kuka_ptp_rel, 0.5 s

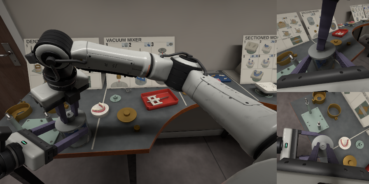R joints 87 15 -73 89 -107 93 45, 529 8 130, 29 15 -95, 45 -89 0, 29. L joints 68 50 -88 112 -131 15 23, 530 9 76, 50 -78 -37, -84 -54 0, 95. Torso joints 330. Base. Head -30 37. Camera 145 -44 463, 69 -40 -60, -50 -86 0

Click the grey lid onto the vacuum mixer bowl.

R: PTP_REL {A1 -1.57, A2 0.09, A3 -1.10, A4 0.03, A5 -1.30, A6 -1.53, A7 0.01}
R: GRIP(0.4)
L: PTP_REL {A1 0.41, A2 -0.11, A3 -0.47, A4 -0.39, A5 0.58, A6 -0.33, A7 -0.29}
L: GRIP(85.1)
